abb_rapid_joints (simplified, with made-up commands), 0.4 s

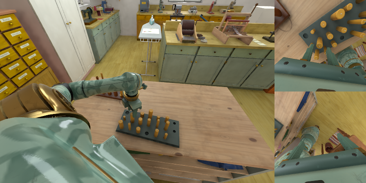R joints 142 74 -119 125 -110 121 -172, 329 -336 368, 0 1 -100, 0 -100 -1, 110. L joints 13 59 -22 128 105 -127 75, 319 325 122, -1 1 -100, -25 -97 0, 42. Torso joints 432. Base. Camera 95 58 613, 50 51 -70, 71 -70 0
T_ROB_R: MoveAbsJ [142.0,74.3,-118.6,125.4,-110.5,121.1,-172.1], v10, fine, tool0;
T_ROB_R: g_MoveTo 110.0;
T_ROB_L: MoveAbsJ [13.5,59.2,-22.2,128.1,104.9,-126.7,74.6], v10, fine, tool0;
T_ROB_L: g_MoveTo 42.5;
Set_torso [432.2];
Set_base [0.0,0.0,0.0];

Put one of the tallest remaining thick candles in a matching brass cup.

T_ROB_R: MoveAbsJ [142.0,74.3,-118.5,125.4,-110.5,121.1,-172.1], v10, fine, tool0;
T_ROB_L: MoveAbsJ [8.7,55.5,-20.6,125.1,97.6,-124.1,69.2], v80, fine, tool0;
Set_base [0.0,0.2,0.0];
